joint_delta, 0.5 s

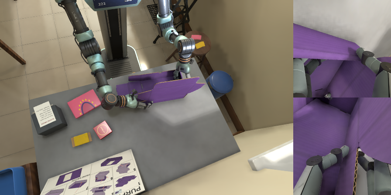R joints 35 -9 56 57 -82 -20, 608 55 37, 7 90 -42, 91 12 40, 0, tips 0 5 139, 12 26 147, -12 15 147. L joints 14 11 114 10 -97 -156, 558 282 58, 49 1 -87, 82 34 47, 55, tips 0 37 146, 12 -40 146, -12 -31 146. Torso joints 627. Base. Camera 850 -122 895, -28 19 -94, 29 95 11

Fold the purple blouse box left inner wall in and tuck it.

R505500469494499491500t500514490i500472490m500474488 L450516546513585439511t500507499i500501500m500491501 T499 B500500500
